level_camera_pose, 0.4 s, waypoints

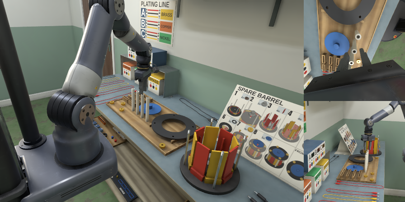R -34 420 967, 0 100 0, -38 0 -93, 34. Base. Camera 605, 2 45 89, 100 -4 0
R492605492500600500462500407034 B500500500

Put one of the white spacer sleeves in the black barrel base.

R491605492500600500462500408034
